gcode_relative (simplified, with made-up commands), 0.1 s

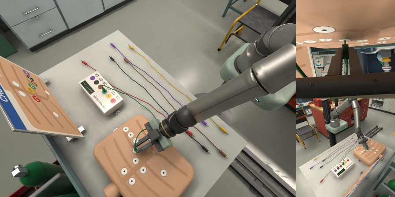R 703 -79 99, 83 -23 -51, 26 97 -2, 11. Camera 766 24 741, -32 -32 -89, -74 67 2

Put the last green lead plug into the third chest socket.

G91 G1 X-0.2 Y0.2 Z-4.4 A0.1 B0.4 C0.0 S0.0
